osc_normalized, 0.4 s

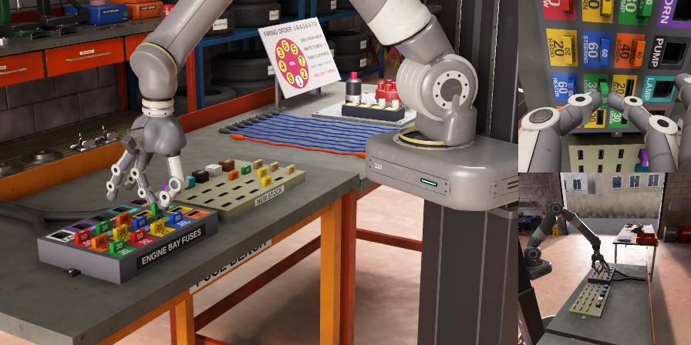R 458 -352 60, 3 -7 -100, 38 -92 7, 4, tips 0 -15 175, 30 94 177, 0 12 177, -30 103 173. Base. Camera 1146 989 563, -55 -79 -29, -82 58 -2

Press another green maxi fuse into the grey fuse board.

[0.003, -0.001, -0.011, 0.000, 0.000, 0.000, 1.00, 0.000, 0.066, -0.034, 0.000, 0.026, -0.013, 0.000, -0.081, -0.052, 0.000, 0.013, -0.007, 0.000, 0.000, 0.000]
